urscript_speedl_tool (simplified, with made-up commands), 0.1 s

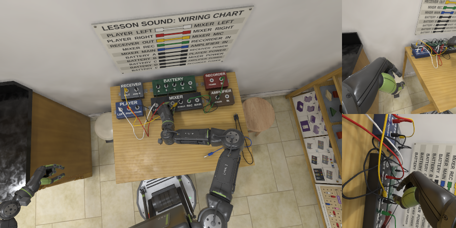R -1 1034 266, 50 62 60, -75 -4 66, 5, tips 15 33 124, 16 62 126, 6 44 74, -10 40 66, -21 39 59. L -522 930 -78, 60 79 12, 20 0 -98, 6, tips 15 -31 125, 16 -62 125, 6 -44 75, -10 -40 66, -21 -39 59. Base. Camera 1965, 0 98 21, 100 0 0

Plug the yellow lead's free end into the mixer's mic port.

right: speedl(in_tool([0.002, 0.002, 0.008, 0.03, -0.01, -0.03]), a=5)
right: rq_move(241)
right: set_thumb([0.000, 0.000, 0.000])
right: set_index([0.000, 0.000, 0.000])
right: set_middle([0.000, 0.000, 0.000])
right: set_ring([0.000, 0.000, 0.000])
right: set_little([0.000, 0.000, 0.000])
left: speedl(in_tool([-0.002, 0.009, -0.001, -0.04, 0.04, -0.08]), a=5)
left: rq_move(238)
left: set_thumb([0.000, 0.000, 0.000])
left: set_index([0.000, 0.000, 0.000])
left: set_middle([0.000, 0.000, 0.000])
left: set_ring([0.000, 0.000, 0.000])
left: set_little([0.000, 0.000, 0.000])
set_base([0.000, 0.000, 0.00])
